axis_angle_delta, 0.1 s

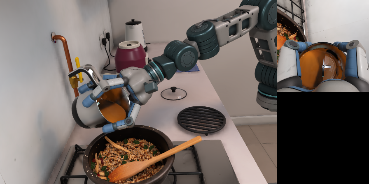R 815 271 220, 85 37 -38, 52 -73 45, 116, tips 0 -55 155, 55 0 156, 0 80 158, -81 0 158. Camera 664 766 520, 8 -89 -45, -100 -4 -8

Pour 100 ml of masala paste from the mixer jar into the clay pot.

position: -0.2 0.0 0.1; rotation: -0.59 -0.81 -0.01 1.9; gripper: 10.2; thumb: 0.0 3.4 -0.9; index: -5.0 0.0 -1.8; middle: 0.0 -6.2 -0.9; ring: 6.2 0.0 -0.7
